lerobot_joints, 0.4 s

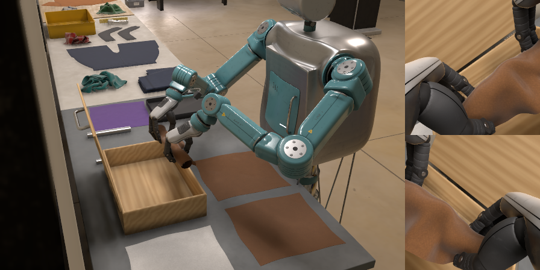R joints 44 17 -37 104 25 -86 40, 533 -68 1012, 1 21 -98, 99 14 4, 17, tips 16 26 124, 21 59 126, 4 55 126. L joints 62 27 -64 106 33 -78 67, 526 53 1011, 3 -21 -98, -100 6 -4, 21, tips 18 -21 125, 22 -59 127, 1 -56 126. Torso joints 371. Base. Camera 861 1183 1736, -31 -82 -48, -94 35 0
{"right_j1.pos": 44.5, "right_j2.pos": 16.5, "right_j3.pos": -37.1, "right_j4.pos": 104.4, "right_j5.pos": 25.1, "right_j6.pos": -85.6, "right_j7.pos": 40.0, "right_grip.pos": 17, "right_thumb_x.pos": 16.0, "right_thumb_y.pos": 25.5, "right_thumb_z.pos": 124.1, "right_index_x.pos": 20.6, "right_index_y.pos": 59.0, "right_index_z.pos": 126.2, "right_middle_x.pos": 3.8, "right_middle_y.pos": 55.1, "right_middle_z.pos": 126.4, "left_j1.pos": 61.9, "left_j2.pos": 27.4, "left_j3.pos": -63.8, "left_j4.pos": 105.8, "left_j5.pos": 33.2, "left_j6.pos": -78.5, "left_j7.pos": 67.3, "left_grip.pos": 22, "left_thumb_x.pos": 18.3, "left_thumb_y.pos": -21.2, "left_thumb_z.pos": 125.1, "left_index_x.pos": 22.4, "left_index_y.pos": -59.0, "left_index_z.pos": 126.6, "left_middle_x.pos": 1.4, "left_middle_y.pos": -56.4, "left_middle_z.pos": 125.9, "t1.pos": 370.8, "forward.pos": 0.0, "left.pos": 0.0, "turn_left.pos": 0.0}

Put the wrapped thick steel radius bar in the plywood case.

{"right_j1.pos": 46.5, "right_j2.pos": 14.6, "right_j3.pos": -37.5, "right_j4.pos": 95.7, "right_j5.pos": 21.0, "right_j6.pos": -76.4, "right_j7.pos": 38.1, "right_grip.pos": 2, "right_thumb_x.pos": 19.8, "right_thumb_y.pos": 63.9, "right_thumb_z.pos": 109.0, "right_index_x.pos": 19.2, "right_index_y.pos": 31.8, "right_index_z.pos": 113.5, "right_middle_x.pos": 4.6, "right_middle_y.pos": 40.3, "right_middle_z.pos": 118.3, "left_j1.pos": 62.8, "left_j2.pos": 25.2, "left_j3.pos": -63.8, "left_j4.pos": 95.9, "left_j5.pos": 30.1, "left_j6.pos": -69.0, "left_j7.pos": 61.4, "left_grip.pos": 7, "left_thumb_x.pos": 19.5, "left_thumb_y.pos": -63.8, "left_thumb_z.pos": 108.9, "left_index_x.pos": 18.8, "left_index_y.pos": -31.5, "left_index_z.pos": 113.8, "left_middle_x.pos": 4.7, "left_middle_y.pos": -42.2, "left_middle_z.pos": 118.7, "t1.pos": 371.0, "forward.pos": 0.0, "left.pos": -0.1, "turn_left.pos": 0.0}
